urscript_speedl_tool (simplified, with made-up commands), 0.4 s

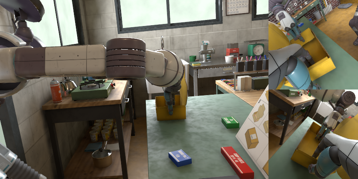R 153 408 1188, 0 100 0, 11 0 99, 6, tips 22 42 152, 23 82 155, 9 54 86. L 171 436 1406, 0 100 4, 5 -4 100, 70, tips 21 -13 153, 30 -103 154, 6 -103 154. Base. Camera 1280, -2 23 97, 100 9 0

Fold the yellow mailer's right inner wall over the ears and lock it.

right: speedl(in_tool([0.001, -0.008, 0.002, 0.00, 0.01, 0.00]), a=5)
right: rq_move(255)
right: set_thumb([0.000, 0.000, 0.000])
right: set_index([0.000, 0.000, 0.000])
right: set_middle([0.000, 0.000, 0.000])
left: speedl(in_tool([0.000, 0.000, 0.000, 0.00, 0.00, 0.00]), a=5)
left: rq_move(105)
left: set_thumb([0.000, 0.000, 0.000])
left: set_index([0.000, 0.000, 0.000])
left: set_middle([0.000, 0.000, 0.000])
set_base([0.000, 0.000, 0.000])
